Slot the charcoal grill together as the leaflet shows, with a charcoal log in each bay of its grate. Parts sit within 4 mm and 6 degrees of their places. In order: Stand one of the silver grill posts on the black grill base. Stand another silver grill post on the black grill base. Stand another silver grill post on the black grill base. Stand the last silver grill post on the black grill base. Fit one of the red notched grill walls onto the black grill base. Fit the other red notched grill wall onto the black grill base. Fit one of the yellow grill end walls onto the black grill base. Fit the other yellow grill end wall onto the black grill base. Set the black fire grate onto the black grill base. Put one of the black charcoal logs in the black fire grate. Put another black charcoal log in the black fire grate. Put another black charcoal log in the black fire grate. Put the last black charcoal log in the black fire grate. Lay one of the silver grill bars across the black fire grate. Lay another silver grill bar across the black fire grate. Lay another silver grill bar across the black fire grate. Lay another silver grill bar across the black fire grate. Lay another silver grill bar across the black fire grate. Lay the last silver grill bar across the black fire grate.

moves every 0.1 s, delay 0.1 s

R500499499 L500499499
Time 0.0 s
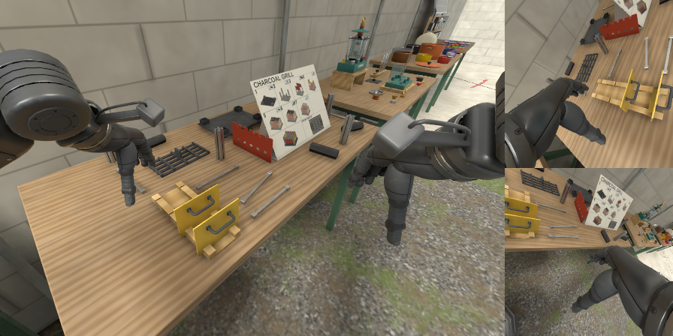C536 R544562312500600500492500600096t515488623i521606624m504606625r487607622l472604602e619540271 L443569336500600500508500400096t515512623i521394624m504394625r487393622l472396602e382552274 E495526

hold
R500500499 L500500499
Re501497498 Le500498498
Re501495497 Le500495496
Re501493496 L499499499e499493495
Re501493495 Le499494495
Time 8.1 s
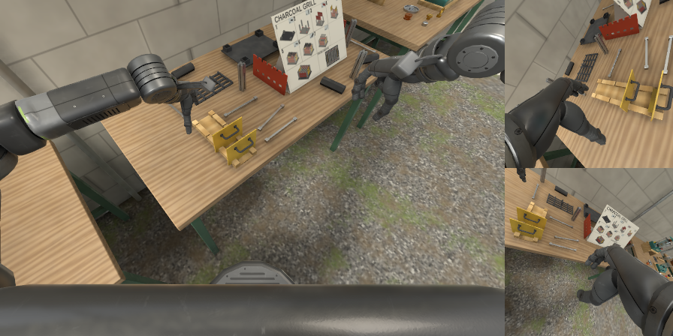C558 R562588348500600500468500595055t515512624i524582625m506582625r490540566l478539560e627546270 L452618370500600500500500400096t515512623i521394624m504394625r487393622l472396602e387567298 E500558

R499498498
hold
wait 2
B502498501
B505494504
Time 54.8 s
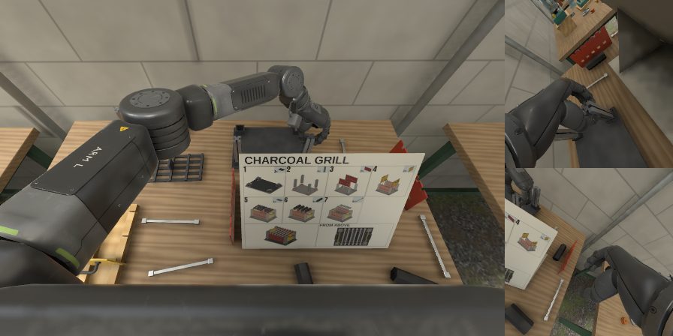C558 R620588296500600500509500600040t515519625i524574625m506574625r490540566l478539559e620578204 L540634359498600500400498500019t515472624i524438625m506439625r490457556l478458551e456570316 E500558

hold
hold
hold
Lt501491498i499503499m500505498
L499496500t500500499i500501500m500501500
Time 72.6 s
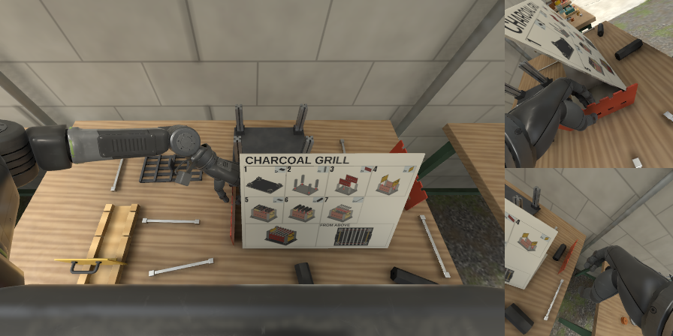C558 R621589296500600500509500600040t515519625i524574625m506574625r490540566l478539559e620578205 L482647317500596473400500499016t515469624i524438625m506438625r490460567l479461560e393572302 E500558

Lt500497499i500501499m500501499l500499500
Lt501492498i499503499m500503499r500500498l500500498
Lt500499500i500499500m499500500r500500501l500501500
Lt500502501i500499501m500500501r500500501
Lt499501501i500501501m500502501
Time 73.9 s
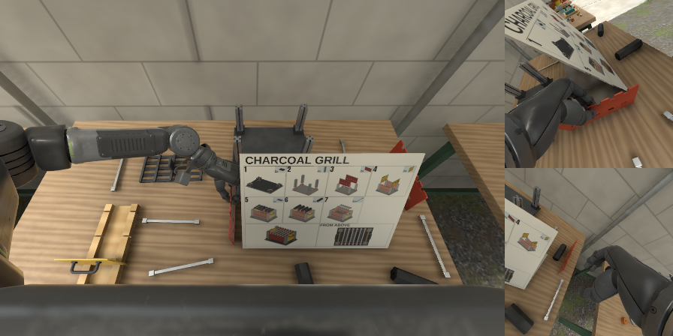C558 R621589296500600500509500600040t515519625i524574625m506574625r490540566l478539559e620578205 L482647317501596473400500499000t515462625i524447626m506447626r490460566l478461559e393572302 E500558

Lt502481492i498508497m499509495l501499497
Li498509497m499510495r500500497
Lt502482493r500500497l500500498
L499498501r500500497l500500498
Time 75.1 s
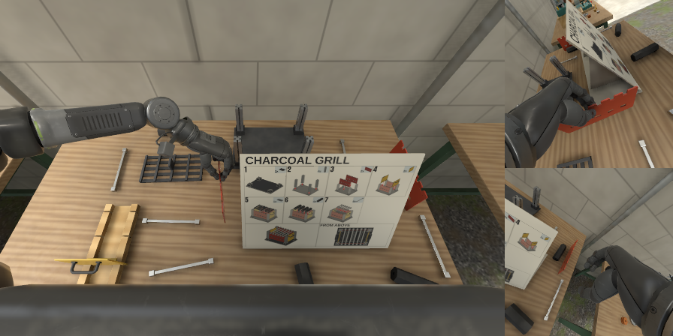C558 R621589296500600500509500600040t515519625i524574625m506574625r490540566l478539559e620578204 L473632330504596473401500483000t515460624i523447625m507447625r490459557l478459552e387564299 E500558

L483457545499482501500r499498499e496479500
L484458544500482500500e498481501
L484458544500482500500e499480501
L486460544500482500500e503481504
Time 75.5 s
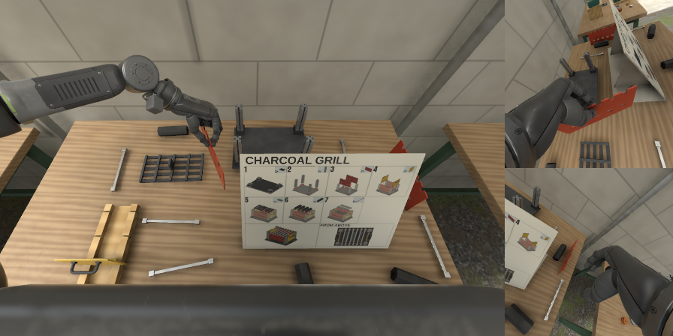C558 R621589296500600500509500600040t515519625i524574625m506574625r490540566l478539559e620578204 L467616348510596474408499460000t515460624i523447625m507448625r490457556l478458551e385556299 E500558

L492466543500482501500e509482509
L500473543500482501500e514484512
L510483542500481501500e520488516
L519490541500480500500e525489519
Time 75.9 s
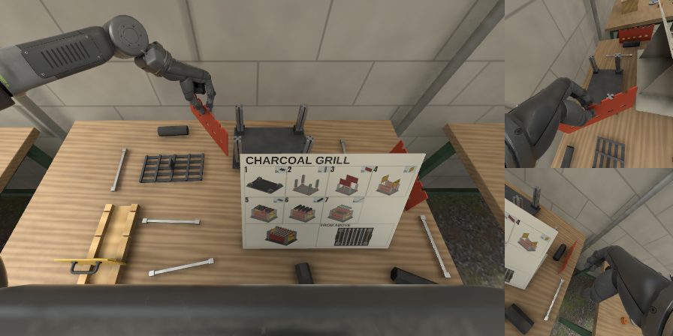C558 R621589296500600500509500600040t515519625i524574625m506574625r490540566l478539559e620578204 L465604365516596477421498438000t515460624i523447625m507447625r490457556l478458551e388549302 E500558

L524497541500479500500
L527499541500479500500
L529500540501479501500
L530500538501479501500
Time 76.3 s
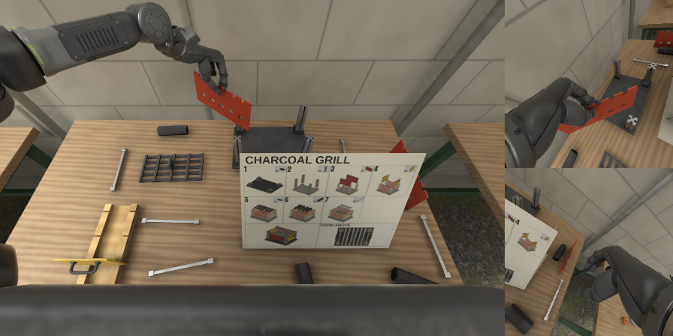C558 R621588296500600500509500600040t515519625i524574625m506574625r490540566l478539559e620578204 L475603381521596481441497419000t515460624i523447625m507447625r490457556l478458551e399546310 E500558

L532499532501479500500e542488517
L535498525500479500500e543487514
L540496515500479500500e545482512
L544497506500479500500e545480508
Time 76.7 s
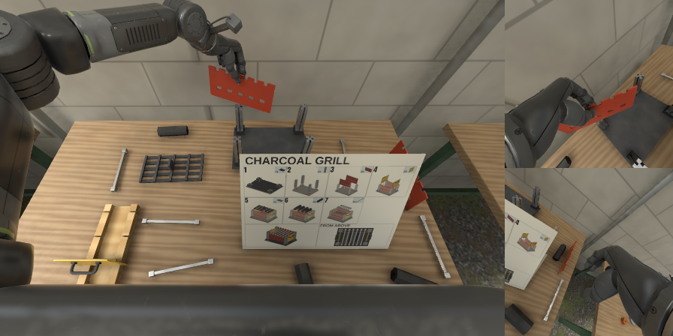C558 R621588296500600500509500600040t515519625i524574625m506574625r490540566l478539559e620578204 L488603393525596487467496406000t515460624i523447625m507447625r490457556l478458551e416542316 E500558

L545496500501480500500
L542497498501481500500
L533500498500485500500e534500503
L522502498500489500500
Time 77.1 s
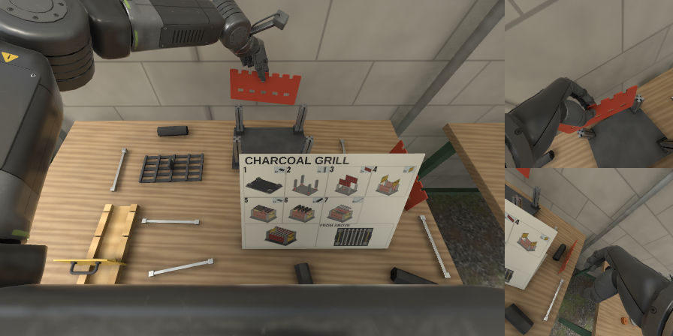C558 R621589296500600500509500600040t515519625i524574625m506574625r490540566l478539559e620578204 L506603395527596495492497400000t515460624i523447625m507447625r490457556l478458551e433536319 E500558

L511503498
L504501499
L500499499500499500500
hold
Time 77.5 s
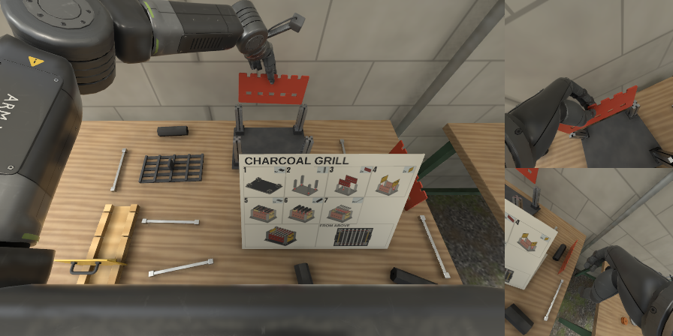C558 R620589296500600500509500600040t515519625i524574625m506574625r490540566l478539559e620578204 L510605394527596496499496400000t515460624i523447625m507447625r490457556l478458551e439537320 E500558

hold
L499498499
hold
hold
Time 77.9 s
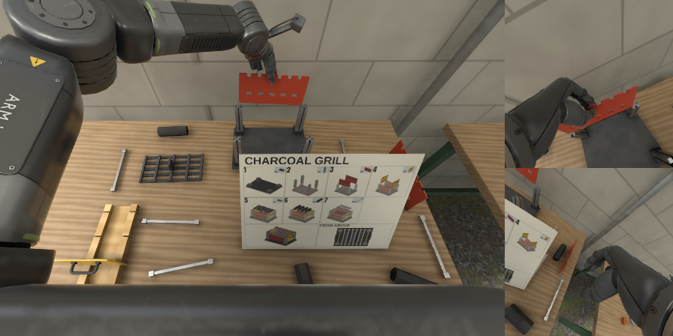C558 R620589296500600500509500600040t515519625i524574625m506574625r490540566l478539559e620578204 L511605394527596497500496400000t515460624i523447625m507447625r490457556l478458551e440537320 E500558

L498497499
L498497498
hold
hold
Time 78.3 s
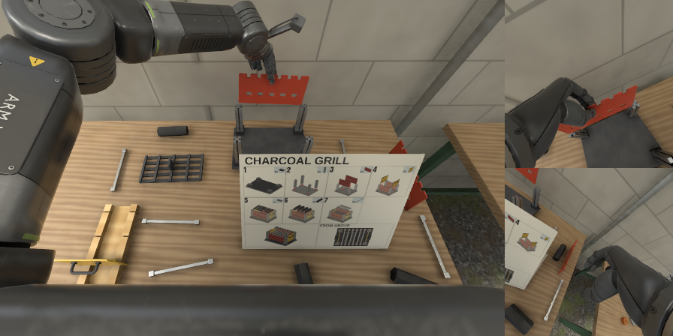C558 R620589296500600500509500600040t515519625i524574625m506574625r490540566l478539559e620578204 L510605394527596497500496400000t515460624i523447625m507447625r490457556l478458551e440537320 E500558

hold
L498498498501500498500
L498499498503501497500
L497503497505501496500e489505501
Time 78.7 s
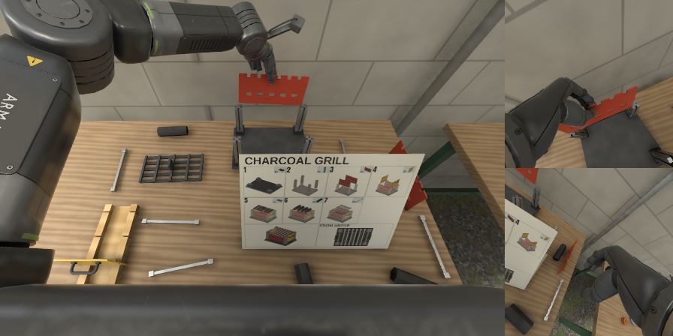C558 R620589296500600500509500600040t515519625i524574625m506574625r490540566l478539559e620578204 L510605394529596497500497400000t515460624i523447625m507447625r490457556l478458551e439537320 E500558

L497505497506501494500
L497505497504501495500
L498502498503501497500
hold
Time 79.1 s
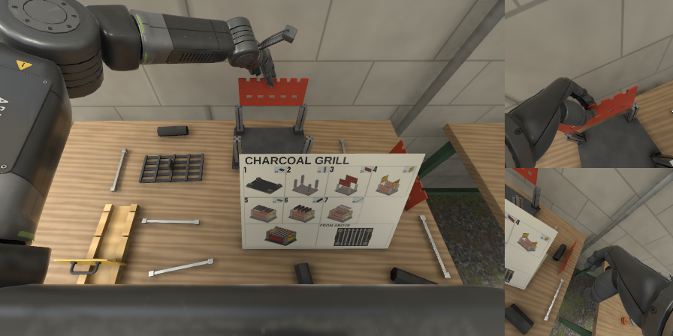C558 R620589296500600500509500600040t515519625i524574625m506574625r490540566l478539559e620578204 L510608393534594503498504400000t515460624i523447625m507448625r490457556l478458551e434539320 E500558

hold
hold
hold
L499497499
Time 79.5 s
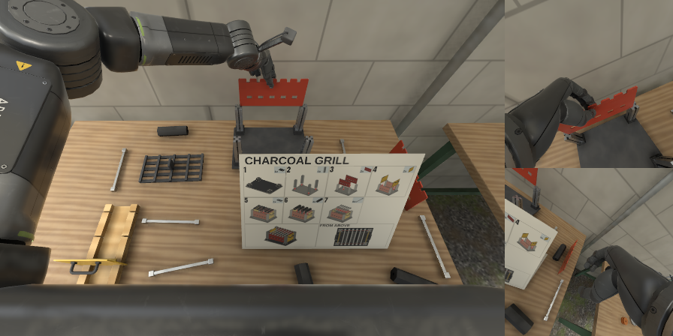C558 R620589296500600500509500600040t515519625i524574625m506574625r490540566l478539559e620578204 L510608393535594504498505400000t515460624i523447625m507448625r490457556l478458551e434539320 E500558

hold
hold
hold
hold
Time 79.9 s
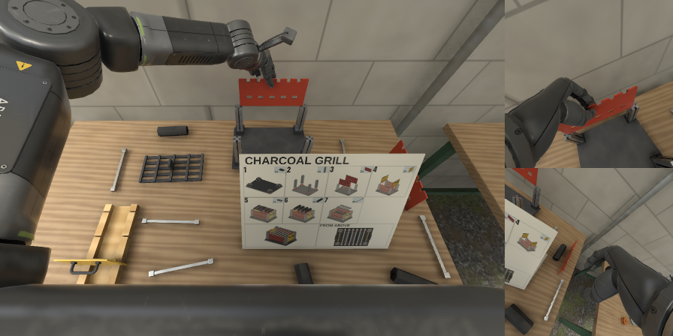C558 R620589296500600500509500600040t515519625i524574625m506574625r490540566l478539559e620578204 L510608393535594504498505400000t515460624i523447625m507448625r490457556l478458551e434539320 E500558

L499499499501499500500
L499500499
L499503499501499499500
L499505499
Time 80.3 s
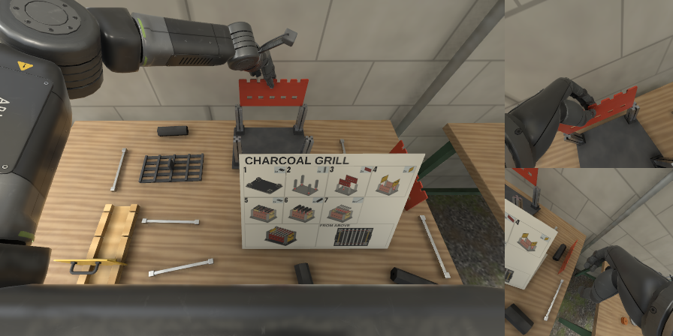C558 R620589296500600500509500600040t515519625i524574625m506574625r490540566l478539559e620578204 L510608394534594505499505400000t515460624i523447625m507448625r490457556l478458551e434539320 E500558

L498506499
L499505499
L499503499
L499501499
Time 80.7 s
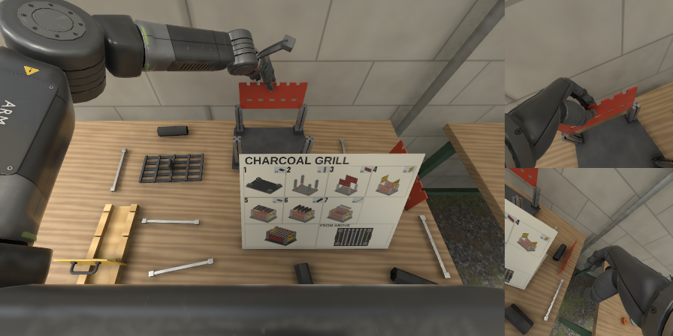C558 R620589296500600500509500600040t515519625i524574625m506574625r490540566l478539559e620578204 L510612393535594505500506400000t515460624i523447625m507448625r490457556l478458551e434541320 E500558

hold
hold
hold
L499501499
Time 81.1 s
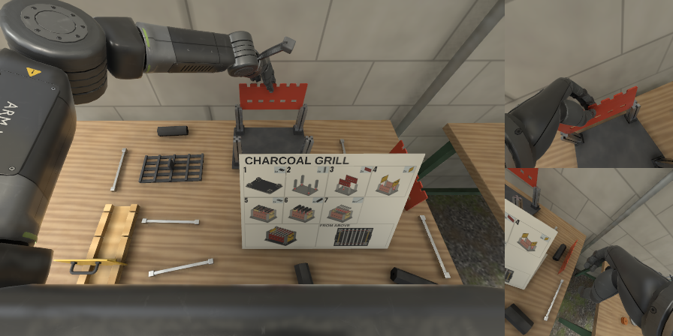C558 R620589296500600500509500600040t515519625i524574625m506574625r490540566l478539559e620578204 L510612394535594505500506400000t515460624i523447625m507448625r490457556l478458551e434542320 E500558

L499506499
L499515499
L498522499
L498529499e502527501
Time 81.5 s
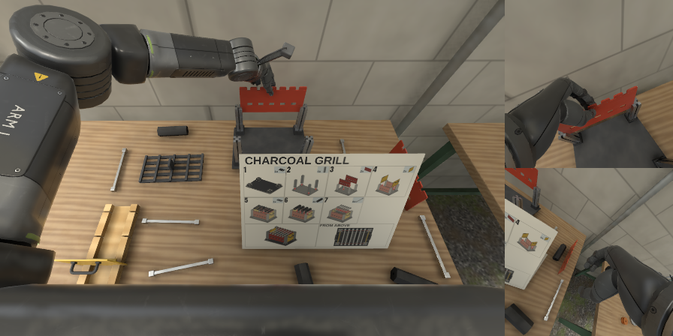C558 R620589296500600500509500600040t515519625i524574625m506574625r490540566l478539559e620578204 L510617394535594505500506400000t515460624i523447625m507448625r490457556l478458551e435544320 E500558

L498532499e501533500
L498532499e505529500
L499529499
L500521499
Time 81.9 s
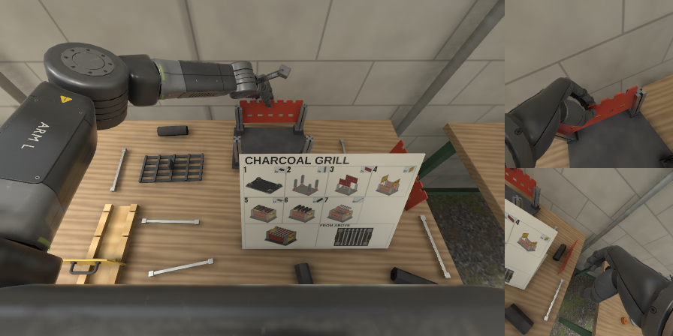C558 R620588296500600500509500600040t515519625i524574625m506574625r490540566l478539559e620578204 L510630393535594505500506400000t515460624i523447625m507448625r490457556l478458551e435555320 E500558

L499514499
L499506499
hold
L499498499t503481492i498508496m499510494
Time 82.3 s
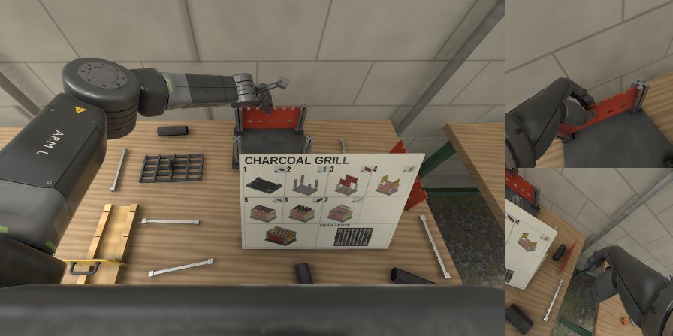C558 R620589296500600500509500600040t515519625i524574625m506574625r490540566l478539559e620578204 L510636393535594505500506400000t515460624i523447625m507448625r490457556l478458551e437560320 E500558

hold
hold
R499499502500498500500t500503500i500499500m500499500 L499498499t501490497i499504499m499505498
R498500505500496500500t501509498i500496499m500496499r500500499l501501499 L499497499t499500500i500500501m499500500
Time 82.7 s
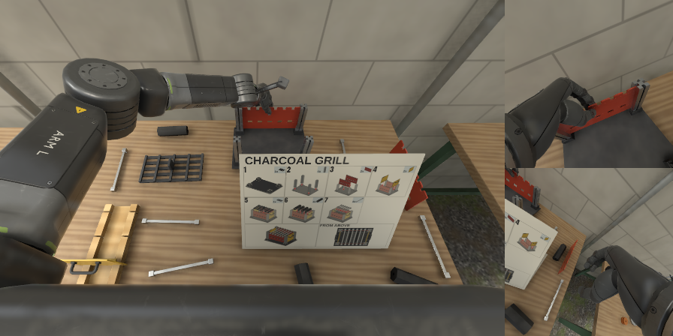C558 R620589296500600500509500600040t515519625i524574625m506574625r490540566l478539559e620578204 L510636393535594505500506400000t516460624i523447625m508448625r490457556l478458551e437560320 E500558

R498501511500491500500t500503500i500498500m500499500r500500501l501500500 L499496499t500501500i500499500m499499500
R497502517500487500500t500499500m500499500r500500501 L499494499t500501500i500499500m500498500
R497503522499483500500r500500501l500500501e512490519 L498487499t500501499i500498499m500498499
R497505525499480500500e513489523 L497478499t500502500i500497500m500497500
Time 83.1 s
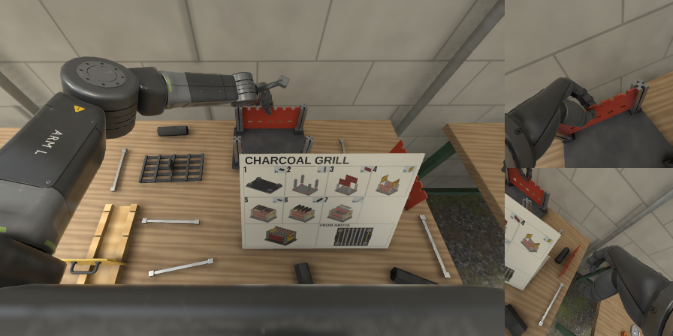C558 R620590301500600499495501600035t515522624i524572625m506573625r490540566l479539559e622576207 L510634394535593505500506400002t515462624i523445626m507445625r490457556l478458551e437560320 E500558

R497507526500479500500 L492469496500500501500t500508500i500491500m500491500r500502504l500501503
R497510525500479500500 L485464492t500514500i500486500m500486500r500501504e481471501
R497513523500480499500 L474463486499499503500t500517500i500484500m500484500r500502507l501502506
R497515521500480499500 L464467481499499504500t500511500
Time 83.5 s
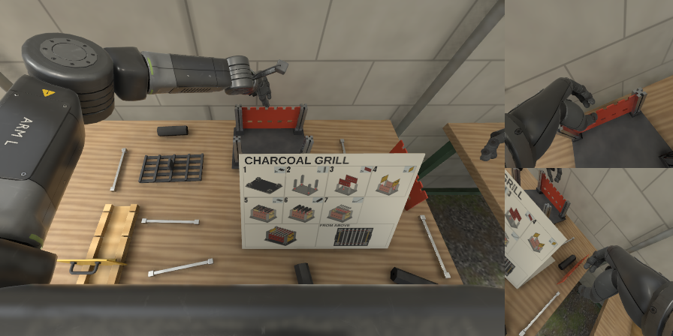C558 R619593311500600498467502594036t515521624i524572625m506572625r490540567l479539560e627571216 L506622392534594506500506400023t515472624i523434625m507434625r490458559l478459554e431552320 E500558

R497517520500479499500 L456471476499498505500t500506500m499494500r500500504l500500503
R497518520500479500500 L452473473499499506500r500500502l500500502e457470486
R497518520500479500500 L450474472498499506500r500500502l500500502e457469482
R498518519500480499500e507471530 L449476472498499506500e459472479
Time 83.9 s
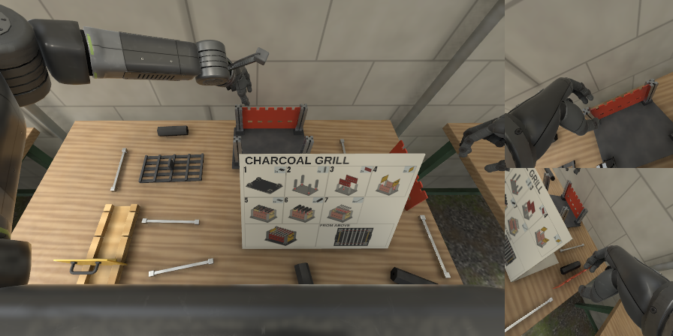C558 R619601320501600497442503581036t515521624i524572625m506572625r490540567l479539560e631563225 L489611382527596506502505400040t515481624i523426625m506426625r490459564l478460558e416540316 E500558

R498518519500480499500e506469533 L449478472498498506500
R497520519500479499500e503472537 L448479471498498506500r500501501
R498520518500479499500e500477539 L447480471498498506500
R498521516500479499500e499482539 L447481472498499507500
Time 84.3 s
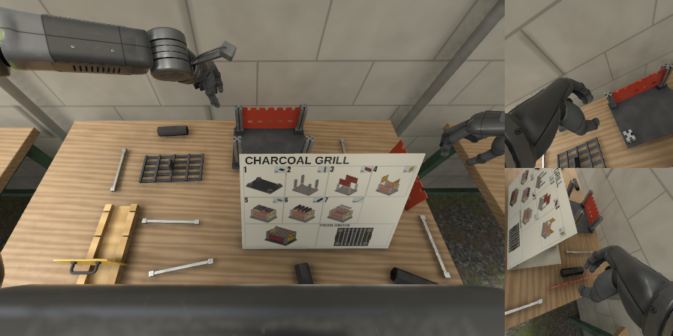C558 R618609328503600497422504562036t515521624i524572625m506572625r490540567l479539560e633552238 L470602372519598504504504400040t515481624i523426625m506426625r490460566l478461559e399530307 E500558

R498522514500479499500 L447481471498499507500
R497523514500479499500 L447481471498499506500
R498523514500479499500 L447483471498498506500
R498523514500479499500e490506540 L446485471498498506500e463506458
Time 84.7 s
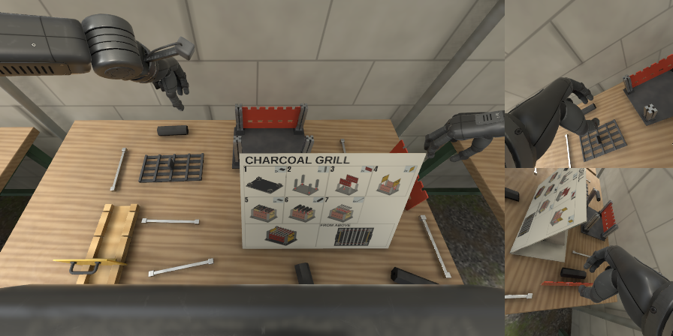C558 R618618334505600498407505537036t515521624i524572625m506572625r490540567l479539560e632545254 L449595361511599503506502400040t515481624i523426625m506426625r490460566l478461559e384525293 E500558

R498523513500479499500e488513537 L447486471498499506500e466511457
R498524512500480499500e487517534 L449487473498499506500
R498524511501483499500e487514531 L457490477498499505500
R498523508501487499500 L466492481498499504500
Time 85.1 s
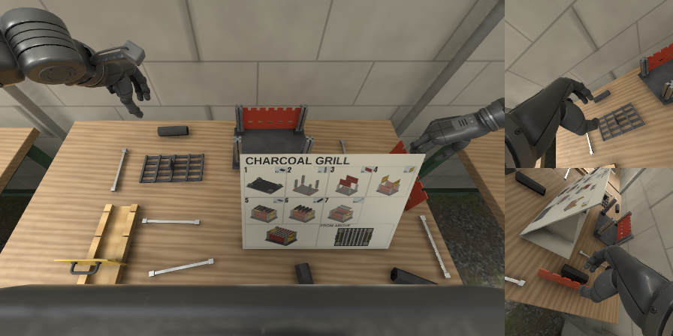C558 R618628339506600499401506510036t515521624i524572625m506572625r490540567l479539560e628549270 L429590350504600501508501400040t515481624i523426625m506426625r490460566l478461559e370529276 E500558

R499519505500492499500 L478494488499499503500
R500515502500496500500 L489497493
R500509501 L496498497
R500505500 L499499499
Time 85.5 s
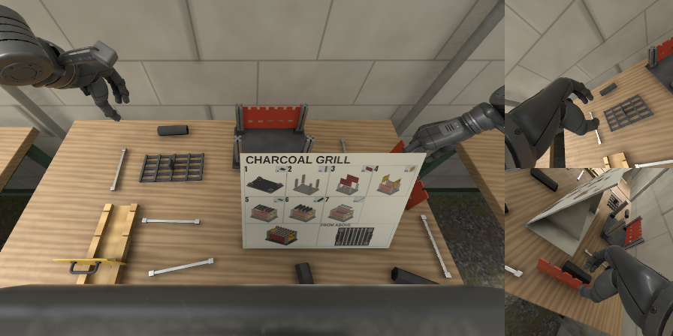C558 R618635341506600500400506500036t515521624i524572625m506572625r490540567l479539560e624553278 L421588346500600500509500400040t515481624i523426625m506426625r490460566l478461559e365532267 E500558

hold
hold
hold
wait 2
R500498498
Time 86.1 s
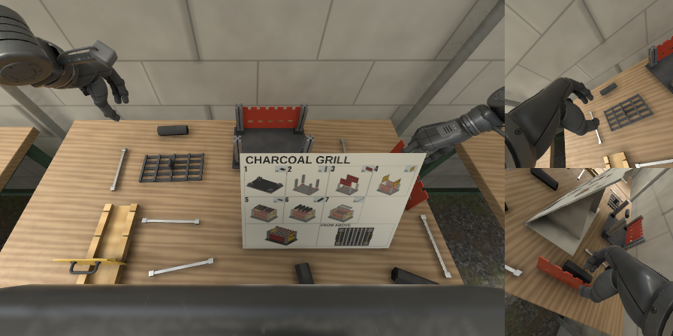C558 R618636341506600500400506500036t515521624i524572625m506572625r490540567l479539560e623554278 L421588346500600500509500400040t515481624i523426625m506426625r490460566l478461559e365532267 E500558

R501498497
hold
R500499499
hold
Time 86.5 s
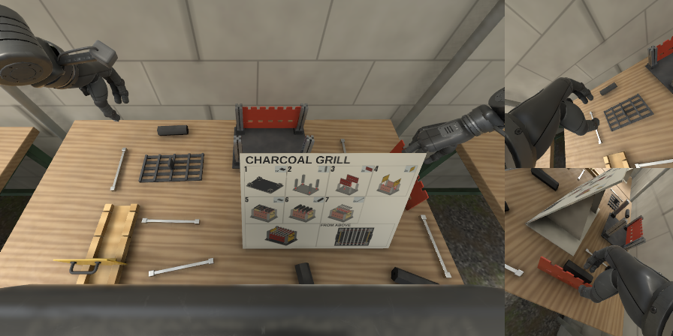C558 R618636341506600500400506500036t515521624i524572625m506572625r490540567l479539560e624554278 L421588346500600500509500400040t515481624i523426625m506426625r490460566l478461559e365532267 E500558

hold
R500502499t500506500i500494500m500495500
R500506499t500511500i500489500m500489500
R501513499500499502500t500504500i500498500m500499500r500500499
R502519499500499503500t501509498i499496499m500496499r500500497l500500498
R502522499500500503500t500502500i500497500m500496500r500500499l501500500
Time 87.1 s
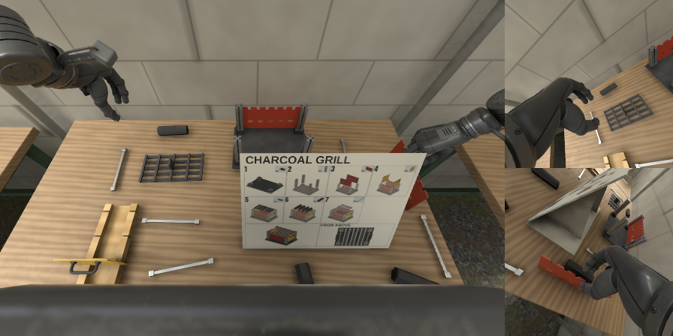C558 R618638341505600500400505500021t515529624i524564626m506565625r490540566l479539560e623555279 L421588346500600500509500400040t515481624i523426625m506426625r490460566l478461559e365532267 E500558

R502519499500500503500t500503500m500496500r500500501l500500501e493521506
R501513499m500496500l500500501
R501507498500500501500t500503499i500498499r500500501
R499502499t500509497i499495498m500495498r500500497l500500498
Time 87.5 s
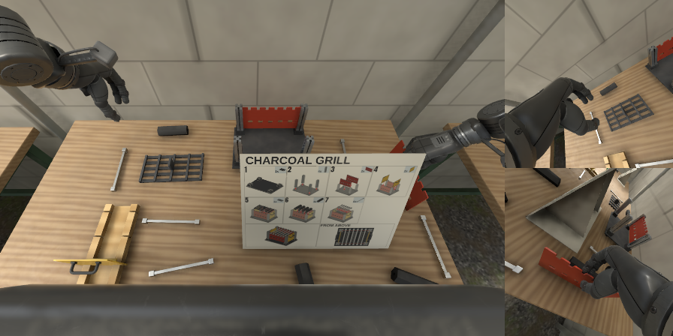C558 R619647341501600500400501500015t515532624i524561626m506562625r490540566l479539560e620563281 L421588346500600500509500400040t515481624i523426625m506426625r490460566l478461559e365532267 E500558

Rt500499500i500499500m500501500r500500499l501500500
Rt500503500i499498500m500498500r500500499l500500499
Rt501507498i499496499m500497499r500501498l500501498
Rt501513496i499493498m500493498r500500497l501500497
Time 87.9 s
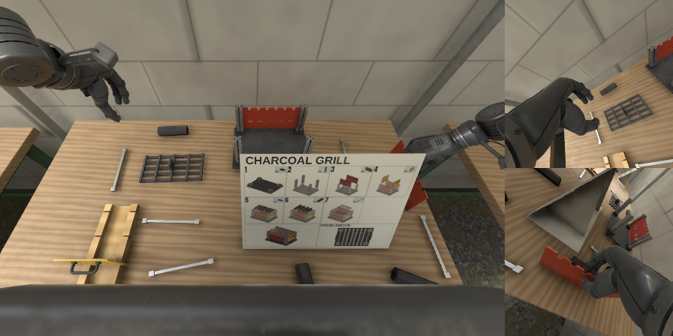C558 R619648341501600500400501500010t515535623i523559625m506560625r490540565l479539559e620564282 L421588346500600500509500400040t515481624i523426625m506426625r490460566l478461559e365532267 E500558

Rt499499502i501498501m500497501r500500502l500500501
Rt499491503i501504502m500501502 L500499499
Rt500499500i500501500m500501500r500500502l500500502
Rt501513495i499493497m500494497r500500497l500500498
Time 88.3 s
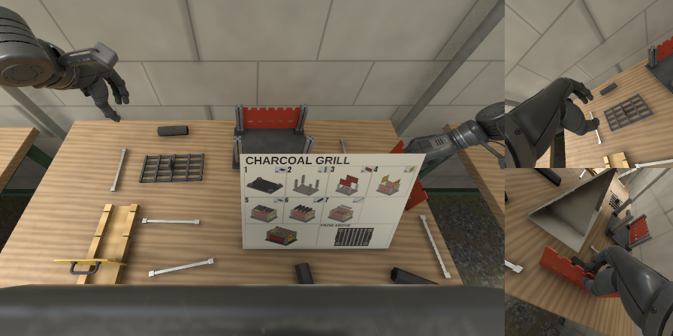C558 R619647341501600500400501500004t515537624i524556625m506556625r490540565l479539559e620564282 L421588346500600500509500400040t515481624i523426625m506426625r490460566l478461559e365532267 E500558

Rt502521493i498489496m499490496r500500497l501500497
Rt499495502i501500501m500500501r500500501l500500501
Rt500499500i500501500m500501500r500500502l500500502
Rt501508497i499497499m500497498r500501499l500500499
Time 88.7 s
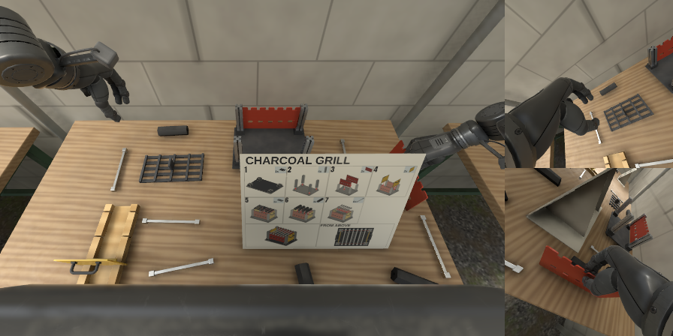C558 R619647341501600500400501500000t515540623i523555625m506555624r490540563l479539557e620564282 L421588346500600500509500400040t515481624i523426625m506426625r490460566l478461559e365532267 E500558

Rt502516494i498494497m500494497r500500497
Rr500500497l501501497
Ri499492497m499492497r500500497l501501498
Rr500500497l501501498
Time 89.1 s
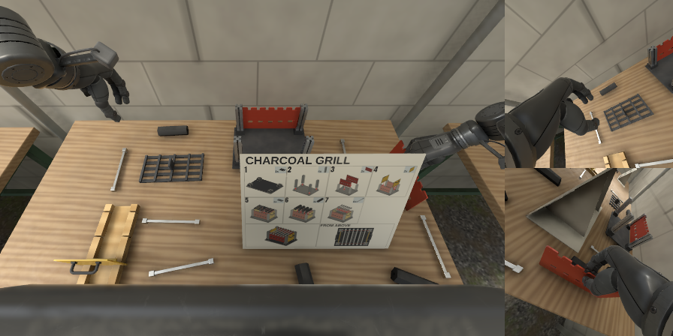C558 R619647341501600500400501500000t516541622i523555624m506555624r490540562l479539556e620564282 L421588346500600500509500400040t515481624i523426625m506426625r490460566l478461559e365532267 E500558

Rt501513495l500500498
Rr500500497l500500498
hold
Rr500501498l500501498
hold
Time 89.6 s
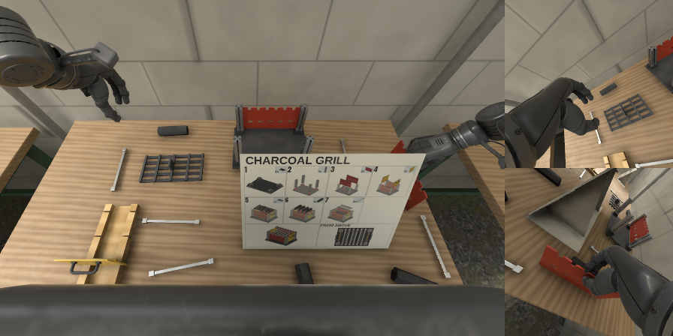C558 R619647341501600500400501499000t515541623i523554624m505554624r490540558l479540553e620564282 L421588346500600500509500400040t515481624i523426625m506426625r490460566l478461559e365532267 E500558

hold
R500497500r499501499l500501499
R499495500
R496488500500498500500
R492479501500495500500t501515494r500501499
R485468503500491501500
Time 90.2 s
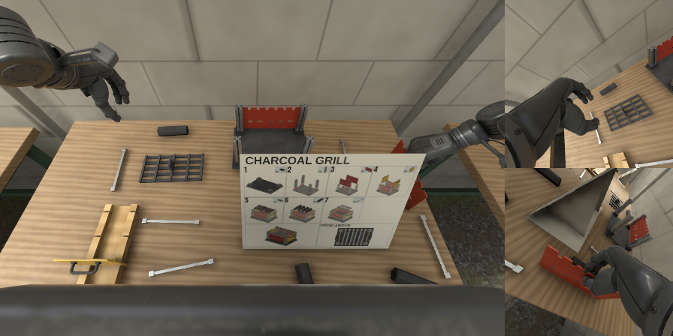C558 R618646341501600500400501499000t515541623i523554624m505554624r490542557l478542551e620563281 L421588346500600500509500400040t515481624i523426625m506426625r490460566l478461559e365532267 E500558

R478459505500486501500
R471454506500482501500
R467453507500480500500
R464455508500480500500
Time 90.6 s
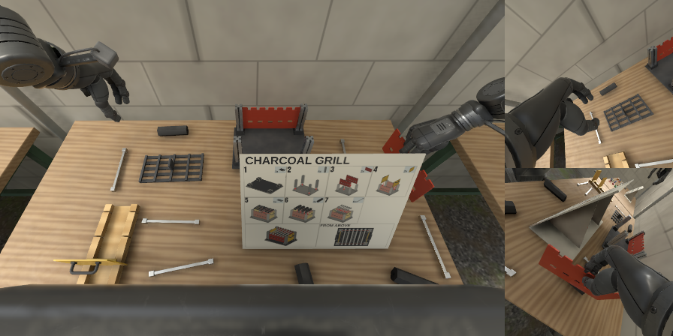C558 R611633343500600500402500481000t515541623i524554624m505554624r490543556l478542551e621557282 L421588346500600500509500400040t515481624i523426625m506426625r490460566l478461559e365532267 E500558

R462457509500479500500e489481518
R459460510499479501500e484482522
R457463510499479501500i498492497m500492496e481484525
R455467510499480501500
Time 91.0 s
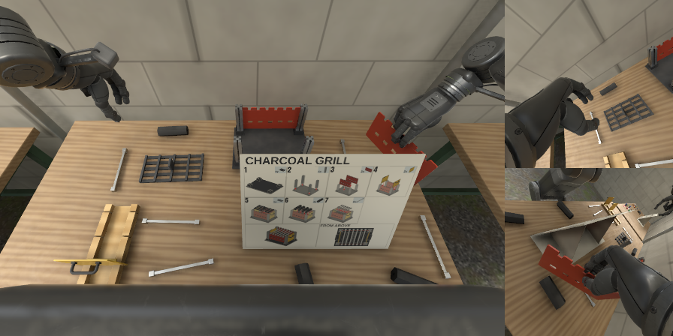C558 R596617347500600500411500454000t515541623i524554624m505554624r490543556l478542551e617550288 L421588346500600500509500400040t515481624i523426625m506426625r490460566l478461559e365532267 E500558

R454469510500479500500
R453474511500480500500
R453481511500481500500
R458488509499483501500e469496524
